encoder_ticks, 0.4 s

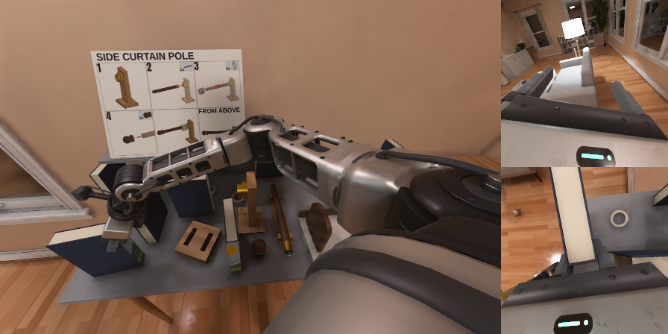R joints 77 17 -96 84 -105 47 7, 502 62 921, 24 48 -84, 90 -44 0, 36. L joints 12 6 91 140 34 -72 126, 174 622 1144, 55 83 -7, 74 -52 -43, 110. Torso joints 470. Base. Head -40 40. Camera 105 -55 1353, 58 -50 -64, -65 -76 0
2925,2247,951,3008,851,2577,2126,36,2182,2114,3081,3645,2438,1228,3481,110,470,0,0,2048,1588,2504

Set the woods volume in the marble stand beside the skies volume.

2979,2263,983,3048,890,2633,2136,0,2181,2114,3083,3646,2439,1228,3481,110,471,0,0,2048,1588,2504
